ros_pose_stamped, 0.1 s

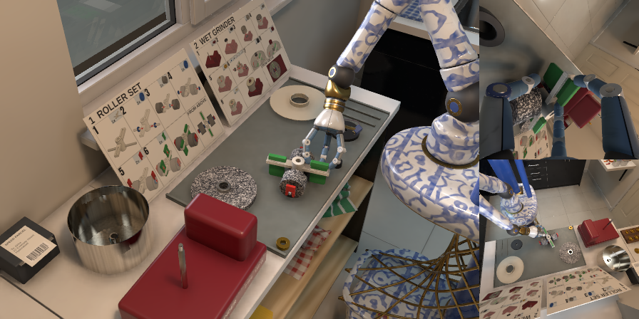R 359 209 945, -16 68 -72, -17 70 70, 59, tips 0 -42 147, 31 17 147, -31 17 148. Base. Camera -32 1269 1961, 39 -63 -67, -84 -54 1
pose: {position: {x: 0.3586, y: 0.2089, z: 0.9446}, orientation: {x: 0.110, y: -0.920, z: -0.374, w: 0.044}}
gripper: {position: 0.0592}
thumb: {thumb_x: 0.0000, thumb_y: -0.0419, thumb_z: 0.1469}
index: {index_x: 0.0310, index_y: 0.0171, index_z: 0.1474}
middle: {middle_x: -0.0312, middle_y: 0.0172, middle_z: 0.1478}
base: {forward: 0.0000, left: 0.0000, turn_left: 0.000}

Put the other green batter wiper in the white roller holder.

pose: {position: {x: 0.3587, y: 0.2089, z: 0.9394}, orientation: {x: 0.110, y: -0.920, z: -0.373, w: 0.043}}
gripper: {position: 0.0443}
thumb: {thumb_x: 0.0000, thumb_y: -0.0417, thumb_z: 0.1468}
index: {index_x: 0.0094, index_y: 0.0141, index_z: 0.1414}
middle: {middle_x: -0.0110, middle_y: 0.0136, middle_z: 0.1418}
base: {forward: 0.0000, left: 0.0001, turn_left: 0.000}
